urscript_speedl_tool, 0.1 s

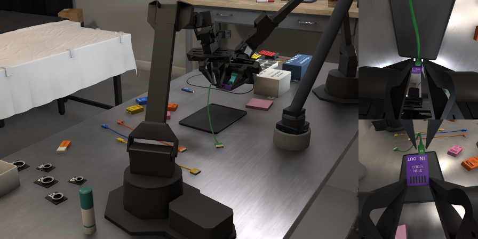R 154 451 1325, -45 57 -69, -81 7 58, 34. L 109 418 1282, 23 96 16, -81 9 58, 16. Camera 535, -1 39 92, 100 1 0

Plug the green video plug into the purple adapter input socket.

speedl(in_tool([0.000, 0.000, 0.000, 0.00, 0.00, 0.00]), a=5) # right
rq_move(162) # right
speedl(in_tool([0.000, 0.000, 0.000, 0.00, 0.00, 0.00]), a=5) # left
rq_move(152) # left
